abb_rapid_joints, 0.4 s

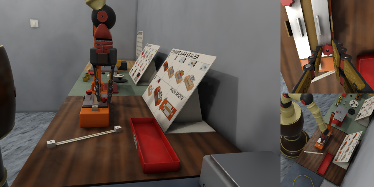R joints 28 22 40 92 -1 25 88, 490 -243 92, 0 0 -100, 91 -42 0, 23. Torso joints 259. Base. Camera 242 -908 312, 50 82 -28, 86 -51 5
MoveAbsJ [27.7,21.6,40.3,92.4,-0.6,25.5,87.9], vmax, fine, tool0;
g_MoveTo 23.3;
Set_torso [258.7];
Set_base [0.0,0.0,0.0];

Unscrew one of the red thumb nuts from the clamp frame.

MoveAbsJ [27.8,21.6,40.2,92.4,0.3,25.6,39.1], vmax, fine, tool0;
g_MoveTo 17.5;
Set_base [0.0,0.1,0.0];
